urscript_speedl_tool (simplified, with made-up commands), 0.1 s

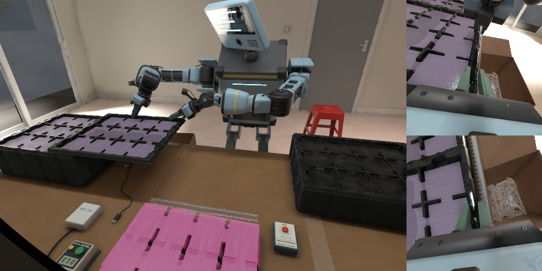R -364 389 1045, -51 85 10, 23 3 97, 19. L -166 390 996, -86 46 20, 24 2 97, 18. Camera 560, -1 45 89, 100 3 0

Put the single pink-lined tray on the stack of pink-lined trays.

right: speedl(in_tool([0.001, 0.002, -0.004, 0.00, 0.02, -0.03]), a=5)
right: rq_move(254)
left: speedl(in_tool([0.000, 0.002, 0.005, 0.02, 0.02, -0.02]), a=5)
left: rq_move(253)
